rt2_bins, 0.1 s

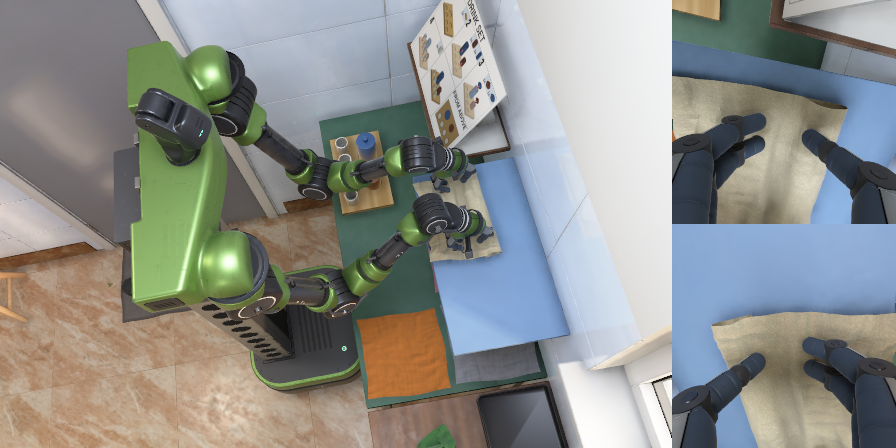R 599 -106 391, 15 -1 -99, -99 7 -15, 33, tips 0 -25 145, 12 25 147, -12 25 147. L 601 70 391, 15 2 -99, 98 8 15, 32, tips 0 25 145, 12 -24 147, -12 -24 147. Base. Camera 350 -612 1825, -6 40 -91, 98 -16 -13

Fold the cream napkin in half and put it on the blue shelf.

0 129 128 124 128 128 128 188 128 128 128 128 128 128 128 128 128 129 128 124 128 128 128 189 128 128 128 128 128 128 128 128 128 128 128 128
